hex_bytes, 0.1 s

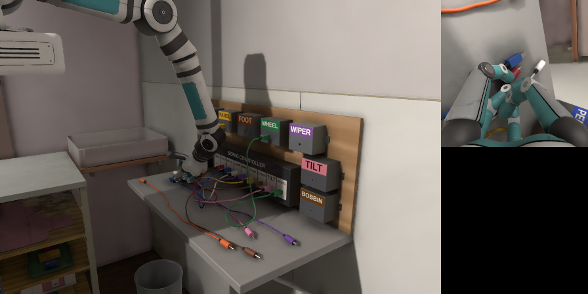R -151 396 1134, -49 71 51, 64 -11 76, 14, tips 0 -14 138, -20 6 98, 10 13 147, -10 11 147, 10 3 129. Base. Camera 415, 0 24 97, 100 2 0

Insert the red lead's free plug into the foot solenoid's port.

800800800800800800E26800800800800800800800800800800800800800800800800800800
